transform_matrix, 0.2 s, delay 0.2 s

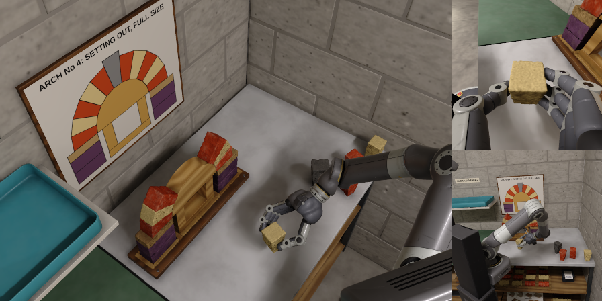R 457 65 122, -14 82 -55, 98 18 1, 46, tips 0 -36 175, 30 34 178, 0 34 178, -30 34 178. Base. Camera -118 476 1376, 59 -25 -77, -40 -92 -1
matrix: -0.110 0.984 -0.142 0.457 0.544 0.179 0.820 0.065 0.832 0.013 -0.554 0.122; gripper: 0.046; thumb: 0.000 -0.036 0.175; index: 0.030 0.034 0.178; middle: 0.000 0.034 0.178; ring: -0.030 0.034 0.178
base: 0.000 0.000 0.000

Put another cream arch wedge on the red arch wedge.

matrix: -0.169 0.973 -0.158 0.494 0.602 0.229 0.765 0.115 0.780 0.034 -0.624 0.176; gripper: 0.032; thumb: 0.000 -0.016 0.169; index: 0.030 0.022 0.176; middle: 0.000 0.022 0.176; ring: -0.030 0.021 0.176
